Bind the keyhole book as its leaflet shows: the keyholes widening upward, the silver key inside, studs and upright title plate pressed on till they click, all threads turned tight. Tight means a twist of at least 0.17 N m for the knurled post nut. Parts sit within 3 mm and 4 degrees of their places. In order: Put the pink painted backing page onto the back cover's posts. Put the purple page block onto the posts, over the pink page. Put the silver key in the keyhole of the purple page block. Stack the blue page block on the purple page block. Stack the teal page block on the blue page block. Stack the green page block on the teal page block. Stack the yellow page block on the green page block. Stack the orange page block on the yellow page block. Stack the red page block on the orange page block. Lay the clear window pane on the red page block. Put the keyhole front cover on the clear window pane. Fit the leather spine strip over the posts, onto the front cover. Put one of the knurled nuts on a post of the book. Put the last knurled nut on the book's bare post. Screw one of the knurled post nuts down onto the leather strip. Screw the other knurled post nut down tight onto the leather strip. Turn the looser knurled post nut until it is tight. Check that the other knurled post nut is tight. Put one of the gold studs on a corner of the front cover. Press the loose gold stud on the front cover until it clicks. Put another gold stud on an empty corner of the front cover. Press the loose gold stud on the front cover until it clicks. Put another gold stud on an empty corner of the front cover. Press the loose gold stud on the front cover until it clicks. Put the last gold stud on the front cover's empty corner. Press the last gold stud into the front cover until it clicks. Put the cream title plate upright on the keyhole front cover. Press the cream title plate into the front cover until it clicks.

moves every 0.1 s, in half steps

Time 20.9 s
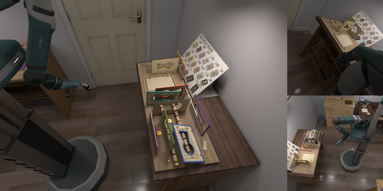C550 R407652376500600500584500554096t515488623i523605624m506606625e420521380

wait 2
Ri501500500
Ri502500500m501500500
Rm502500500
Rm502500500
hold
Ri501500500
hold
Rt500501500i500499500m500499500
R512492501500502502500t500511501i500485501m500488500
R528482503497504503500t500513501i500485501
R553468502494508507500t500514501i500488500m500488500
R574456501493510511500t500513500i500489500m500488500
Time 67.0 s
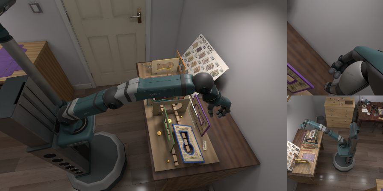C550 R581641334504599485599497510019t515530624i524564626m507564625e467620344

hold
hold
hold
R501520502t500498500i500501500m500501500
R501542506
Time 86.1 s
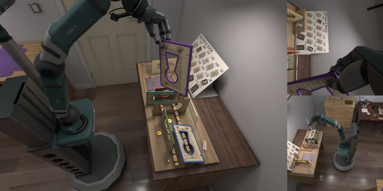C550 R517572370538585463570500572000t515539624i523553625m506554626e413582354

R503542531476470496500
R501542531477470494500
R499540529479472495500
R498524518486482497500
R498508508
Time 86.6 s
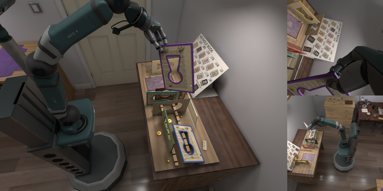C550 R518581376550576459553511584000t515539624i523553625m506554626e406581353

hold
hold
R499518512490488498500
R501536523481476495500
R499542529477470494500
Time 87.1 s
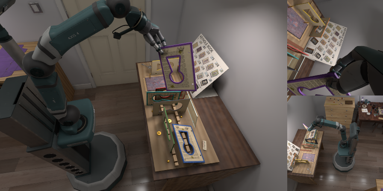C550 R518585379556572458543518588000t515539624i523553625m506554626e404581353

R497542528477470494500
R497542528477470493500
R497542530477470493500
R497544530477470493500
R497544530477470493500
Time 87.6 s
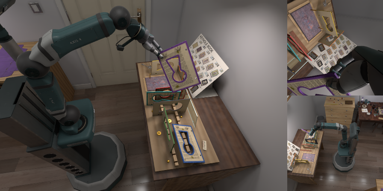C550 R519597386571559462519535592000t515539624i523552625m506554626e399580352

R495544530477470493500
R495544530477470493500
R497544530478470491500
R495544530480472491500
R494544527480472491500
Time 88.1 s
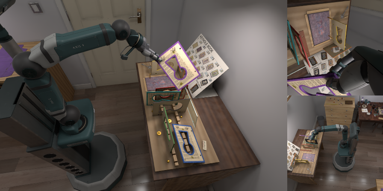C550 R518608394585546473499553585000t515539624i523552625m506554626e397580351

R495544528478470491500
R495544530478470491500
R495544530478470491500
R493544529478470491500
R494546527478470489500
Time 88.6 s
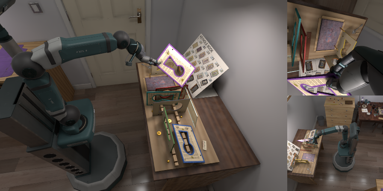C550 R517620402594533489483570569000t515538624i523552625m506554626e396580351

R494546527478472489500
R493544529478472489500
R493544529478470489500
R493544529478472489500
R493544529480472489500
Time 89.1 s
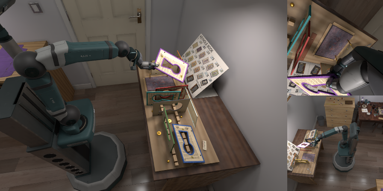C550 R516631411597523510475584547000t515538624i523552625m506554626e397580351

R493544529478472487500
R492546527478470487500
R491546529478470487500
R493544529478472487500
R493544529478472487500
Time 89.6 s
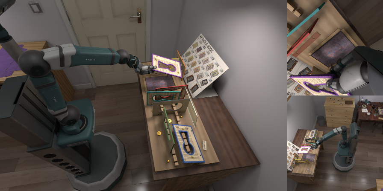C550 R514643419594516532476594523000t515538624i523552625m506554626e400580353

R491544529478472487500
R489544528480472487500
R490548524482476488500
R493552519486480490500
R495552511
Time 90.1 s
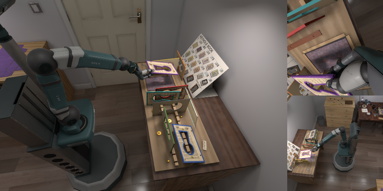C550 R512656426586513549484599503000t515538624i523552625m506554625e405581357

R497546503499496498500
R498526500
R500508500500500500500
R500500500
hold
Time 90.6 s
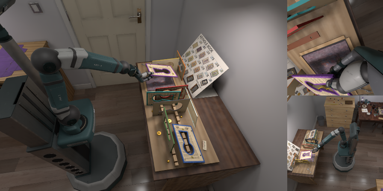C550 R512661426586513550484599502000t515538624i523552625m506554625e408582359

R500502500
R498514500499500504500
R498530500497500505500
R498540500494500507500
R498544500494500507500
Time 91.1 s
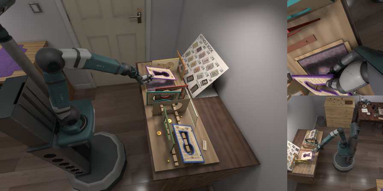C550 R512668426585518550480598499000t515538624i523552625m506553625e410582361

R496544499496500509500
R496546499494500509500
R498544501494500509500
R498544501494500509500
R496540499494500507500
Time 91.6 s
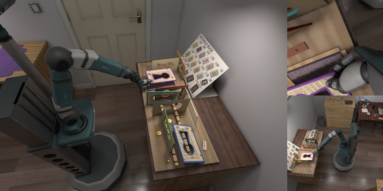C550 R511680426583527548472596494000t515539624i523553626m506554626e416584365

R496534499496500507500
R498522500t501519492m500490494
hold
hold
hold
R506500499
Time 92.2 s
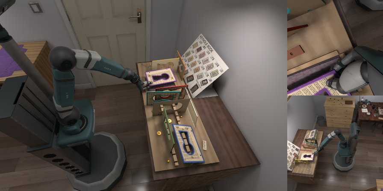C550 R511684426583529548470595493000t515539624i524554626m507554626e419585367

R510500500498500501500
R508502500
R504506501
R500508500500500500500
R500510498
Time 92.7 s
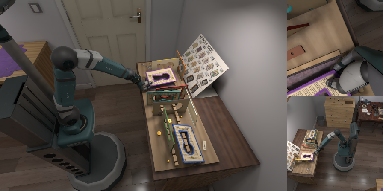C550 R512685426583530548470595493000t515539624i524554626m507554625e420586368

R500510498
R500508498t500518493i497486494m498491495
R500506498
hold
hold
